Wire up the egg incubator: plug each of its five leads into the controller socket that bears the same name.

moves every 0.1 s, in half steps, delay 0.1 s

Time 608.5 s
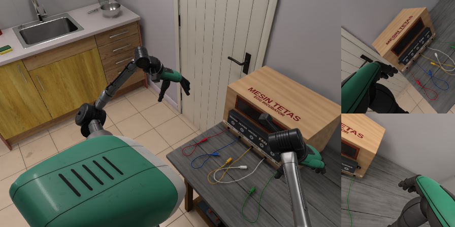C544 R584666359501600501595499532096t515488623i521606624m504606625r487607622l472604602e552649271 L495665448500600500405500468096t515512623i521394624m504394625r487393622l472396602e411674431

hold
B500501500
B499505501
B498510501
B497516502
B497521503
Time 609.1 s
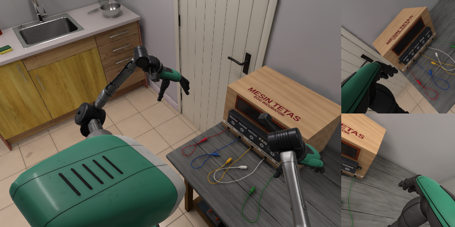C544 R583666360500600501595499532096t515488623i521606624m504606625r487607622l472604602e551649273 L494665449499600500405499468096t515512623i521394624m504394625r487393622l472396602e410674432

B496526504
R499500503 B495530504
B494534504
B493538505
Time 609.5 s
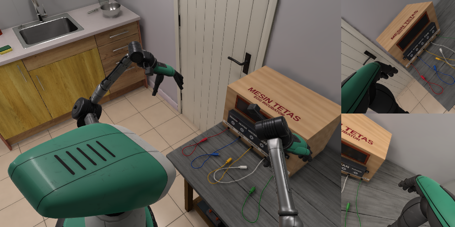C544 R577666373500600501594499533096t515488623i521606624m504606625r487607622l472604602e545649287 L486665461499600500406499467096t515512623i521394624m504394625r487393622l472396602e402674444

B493542506
B492546506
B492549506
B491551507
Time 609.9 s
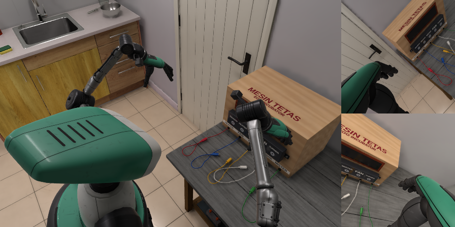C544 R567666391500600501594499535096t515488623i521606624m504606625r487607622l472604602e536649305 L475665477499600500406499466096t515512623i521394624m504394625r487393622l472396602e390674460

B491552507
B491554507
B491555507
B490555508
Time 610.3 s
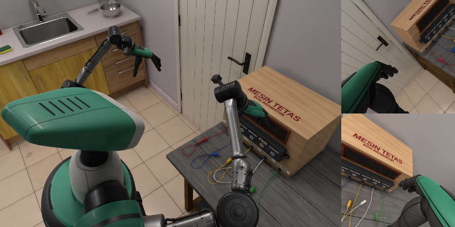C544 R554666413500600501593499537096t515488623i521606624m504606625r487607622l472604602e525649327 L461665498500600500407500464096t515512623i521394624m504394625r487393622l472396602e376674479

B490555507
B491555507
B491553507
B491551507
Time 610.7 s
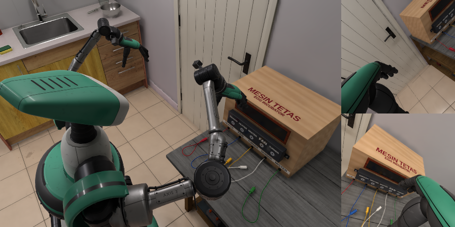C544 R541666436500600501592499539096t515488623i521606624m504606625r487607622l472604602e514649349 L446665519500600500408500462096t515512623i521394624m504394625r487393622l472396602e362674497

B491549507
B492547506
L499498498 B492544506
B493541505
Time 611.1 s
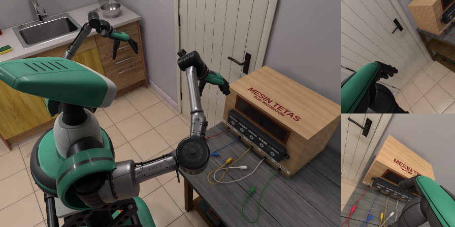C544 R528666456500600501592499540096t515488623i521606624m504606625r487607622l472604602e504649367 L432665537500600500408500460096t515512623i521394624m504394625r487393622l472396602e349674513

B494537505
B495532504
B495528504
B496523503
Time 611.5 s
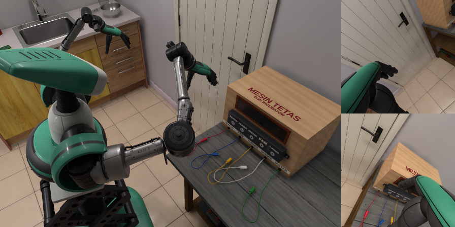C544 R519666470501600500591499542096t515488623i521606624m504606625r487607622l472604602e496649381 L421665550500600500409500459096t515512623i521394624m504394625r487393622l472396602e339674524

B497518503
B498513502
B499508501
hold
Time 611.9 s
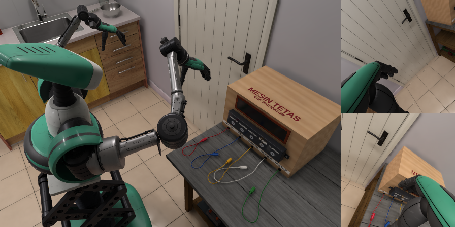C544 R515666477501600501591499542096t515488623i521606624m504606625r487607622l472604602e493649386 L416665556500600500409500458096t515512623i521394624m504394625r487393622l472396602e335674529

hold
hold
hold
hold
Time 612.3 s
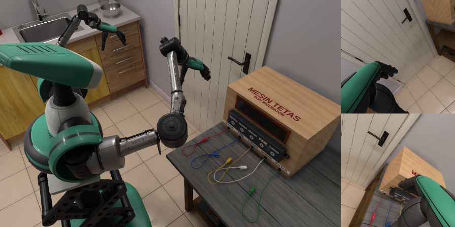C544 R515666477500600501591499542096t515488623i521606624m504606625r487607622l472604602e493649386 L417665556500600500409500458096t515512623i521394624m504394625r487393622l472396602e335674529

hold
Rm500497500
Ri498500500m500480498r500487501l500497502
Ri496500500m501453483r500460494l502476507
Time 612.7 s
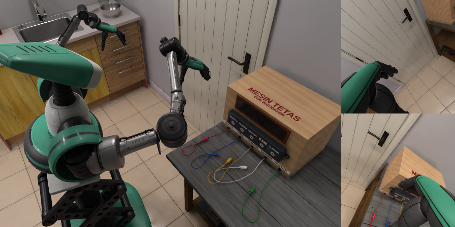C544 R515666477500600501591499542096t515488623i521606624m504604625r487606622l472604602e493649386 L416665556500600500409500458096t515512623i521394624m504394625r487393622l472396602e335674529

Ri495500500m502445459r502440468l506444494
Rm502463455r503451451l507440465
Ri498500500m501487469r502478455l504465454
Rr501496477l501493468
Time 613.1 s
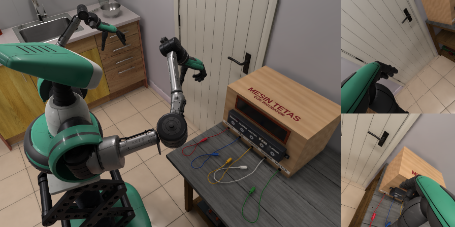C544 R515666477500600501591499542072t515488623i516604624m506544581r490541581l479539583e493649386 L416665556500600500409500458096t515512623i521394624m504394625r487393622l472396602e335674529

Rl500501487
Rt500501500i500499500r500500497l501501495
R505508493502506499500t500506502i500493502
R513518482504512498500t500511501i500488501
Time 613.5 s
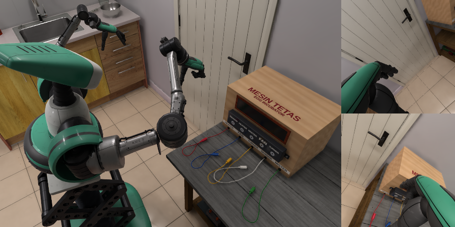C544 R515666477500600501591499542070t515489623i515604624m506544575r490540567l479539560e493650386 L416665556500600500409500458096t515512623i521394624m504394625r487393622l472396602e335674529

R524534468507522496500t500514500i500485497
R532546457511530495500t500511498i500489494
R536552451513534494500t500509493i500489487
R538554450513536496500t500511486i501489486
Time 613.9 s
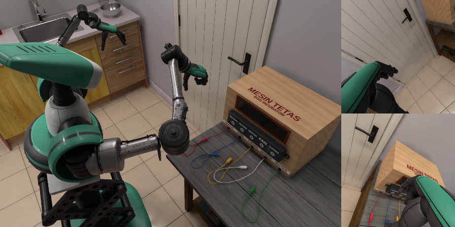C544 R520674470504600507597494525046t515504623i515586620m506544575r490540566l479539560e495655378 L416665556500600500409500458096t515512623i521394624m504394625r487393622l472396602e335674529

R538556450512536496500t500510485i501490490
R538556450511536495500t501510489i501491495
R538556450511536495500t501511495i501491499
R538556450513538494500t501510499i500495500
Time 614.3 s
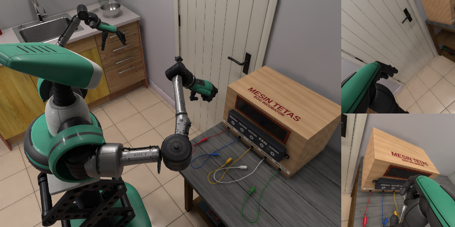C544 R529685460510598514599490499025t516518607i517572608m506544575r490540566l479539560e496661369 L416665556500600500409500458096t515512623i521394624m504394625r487393622l472396602e335674529

R538556450513538494500t500503500i500496500
R538556450511536495500
R538556450511536495500t500499500
R538556450513536494500t500503500i500499500e496518475
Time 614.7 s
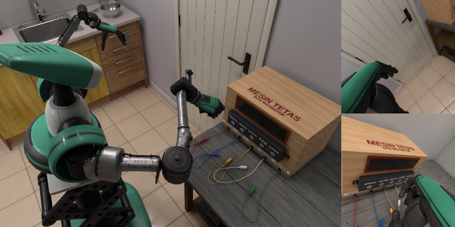C544 R537697450518596519595487472017t517523607i517567608m506544574r490540566l479539560e495667363 L416665556500600500409500458096t515512623i521394624m504394625r487393622l472396602e335674529

R538556450513538494500t501504500e496512478
R538554450513538494500t500502499i500497499m500500499l500500499
R538556450511536495500t500499500i500499500m501500500
R538558450511536495500t500500499i500501500e497514490
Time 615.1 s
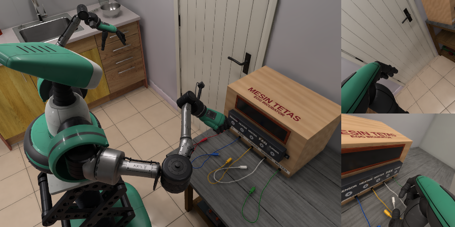C544 R545709439528594521583487446013t517527606i517566608m506544574r490540566l479539559e494671358 L416665556500600500409500458096t515512623i521394624m504394625r487393622l472396602e335674529

R538556452513536494500t500501500i500501500e498508492
R537554453513536494500e497514495
R533558454513536494500e496522500
R530560458513536494500m499500500l500500501e499514507
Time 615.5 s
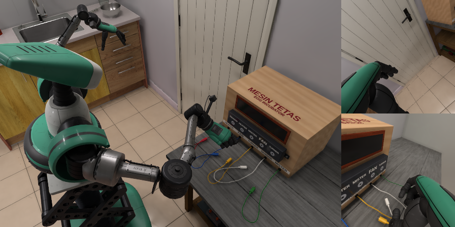C544 R553720429537590521566490425013t517527606i517567608m507544574r490540566l479539559e493674357 L417665556500600500409500458096t515512623i521394624m504394625r487393622l472396602e335674529

R527564464511536495500e500512513
R523564471511534495500
R519566475511532495500
R518566478511532495500
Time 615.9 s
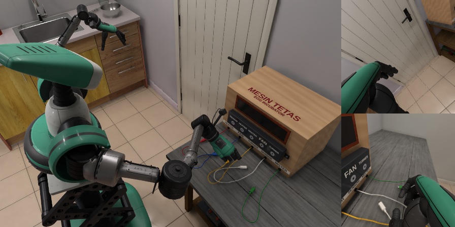C544 R559732422545587518547494412013t517527606i517567608m506544574r490540566l478539560e493677359 L416665556500600500409500458096t515512623i521394624m504394625r487393622l472396602e336674529

R514554479509526496500e497514526
R509538487507518496500e501502520
R505518493504510498500
R501508497
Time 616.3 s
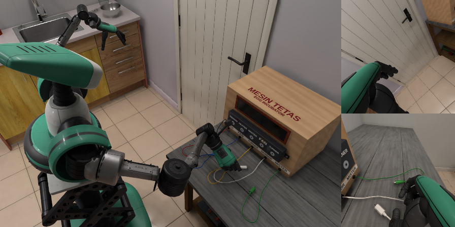C544 R562744418551585515529500404013t517527606i517567608m506544574r490540566l478539560e492681364 L417665556500600500409500458096t515512623i521394624m504394625r487393622l472396602e335674529

R501500497500502500500
hold
R500500500
R510508506
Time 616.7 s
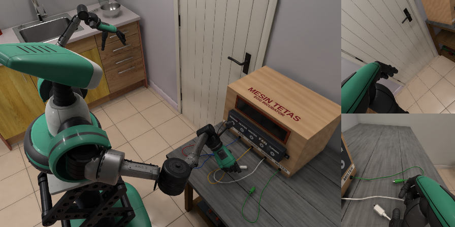C544 R562745418551585514527500404013t517527606i517567608m506544574r490540566l478539560e492681365 L416665556500600500409500458096t515512623i521394624m504394625r487393622l472396602e335674529

R523520515
R534532523503500501500
R540538527
R532536520
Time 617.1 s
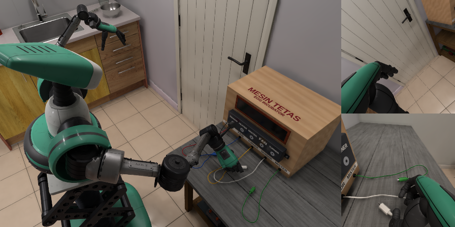C544 R568750421551585515527501404013t517527606i517567608m506544574r490540566l478539560e491684374 L416665556500600500409500458096t515512623i521394624m504394625r487393622l472396602e335674529

R520530513
R509528504
R504526503
R502518499
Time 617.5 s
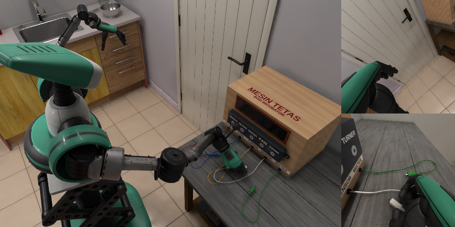C544 R572757424551585515527501404013t517527606i517567608m506544574r490540566l478539560e490687381 L416665556500600500409500458096t515512623i521394624m504394625r487393622l472396602e335674529

hold
R500500500
hold
hold
R500502500
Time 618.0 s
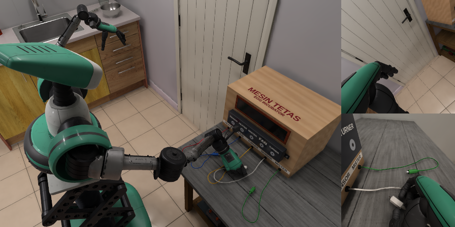C544 R572758424551585515527501404013t517527606i517567608m506544574r490540566l478539560e489687381 L416665556500600500409500458096t515512623i521394624m504394625r487393622l472396602e335674529

R500504500
R500504500
R500502500
hold
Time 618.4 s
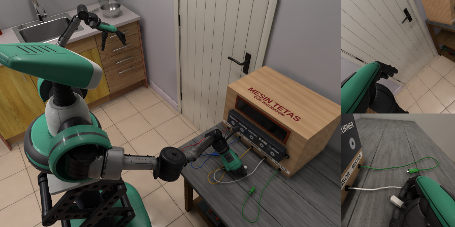C544 R572759424551585515527501404013t517527606i517567608m506544574r490540566l478539560e489688382 L416665556500600500409500458096t515512623i521394624m504394625r487393622l472396602e335674529

hold
R500502500
R500504500
R500504500
hold
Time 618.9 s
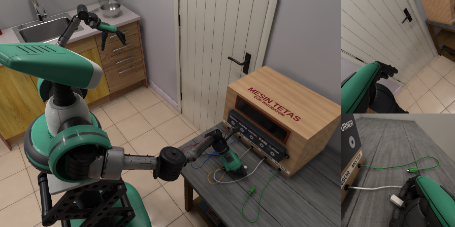C544 R572760424551585515527501404013t517527606i517567608m506544574r490540566l478539560e489688382 L416665556500600500409500458096t515512623i521394624m504394625r487393622l472396602e335674529

hold
R499502498t501500500
R499506498
hold
R500504500
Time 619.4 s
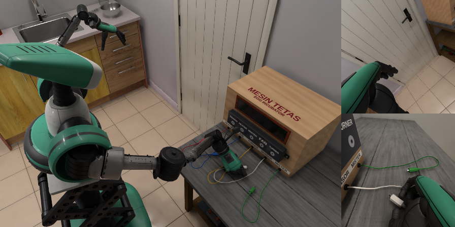C544 R572760424551585516527501404013t518527606i518567608m506544574r490540566l478539560e489688382 L416665556500600500409500458096t515512623i521394624m504394625r487393622l472396602e335674529

hold
hold
hold
Rt500505500i500495500
R503502501
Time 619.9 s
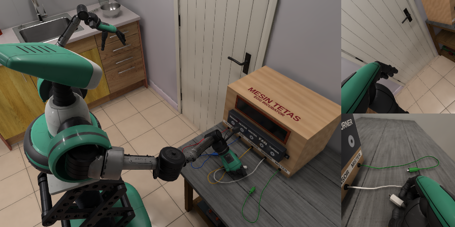C544 R572760424551585515527501404012t518528606i518566607m506544574r490540566l478539560e489688382 L416665556500600500409500458096t515512623i521394624m504394625r487393622l472396602e335674529

hold
Ri500495500
hold
Rt500502500i501495500
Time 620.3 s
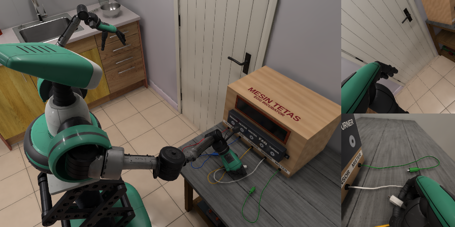C544 R572760424551585515527501404006t518531607i518561608m506543574r490540566l478539560e489688382 L416665556500600500409500458096t515512623i521394624m504394625r487393622l472396602e335674529

R500500500t499501499i500498499l501500499
Rt500505498i501495498m500500498r500501498l501500498
Rt500509496i501492496m500500497r500500497l501500497
Rt500505498i501495498m500500497r500500497
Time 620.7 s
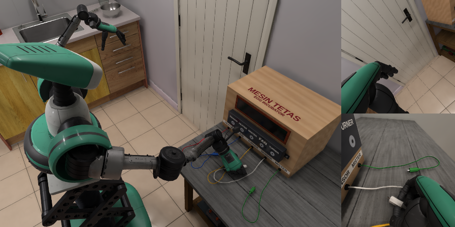C544 R572760424551585515527501404004t518532606i518559607m506543572r490540564l479539558e489688383 L417665556500600500409499458096t515512623i521394624m504394625r487393622l472396602e335674529

R499498498500498500500m500500497r500500497l501500497
R496482497m500500497r500500497
R492462502500494500500m500500497r500500497l500500498
R483450524500484500500m500500497r500500497l500500498
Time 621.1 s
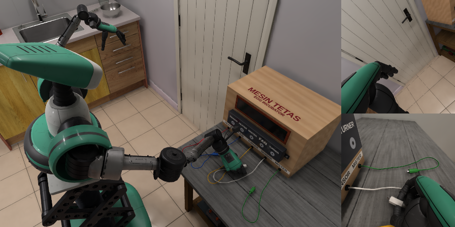C544 R571756424551585516529501404003t518533606i518559608m506544568r490540561l479539555e490686379 L417665556500600500409499458096t515512623i521394624m504394625r487393622l472396602e335674529

R470448548500476500500
R461452569502470499500m500500497r500501498l500501498
R458454577502468499500
R457458580500466500500m500501498
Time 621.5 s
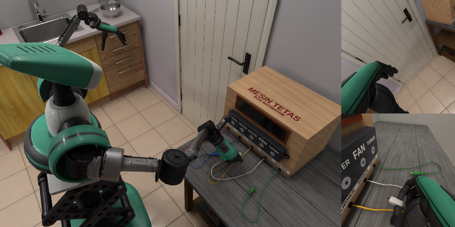C544 R564746437547584527548501412003t518533606i518559608m506544565r490540558l479540553e492681375 L416665556500600500409500458096t515512623i521394624m504394625r487393622l472396602e335674529

R459458579500466500500r500501499l500501499
R459458579502466499500
R462458577502468499500r500501499
R481468570500476500500
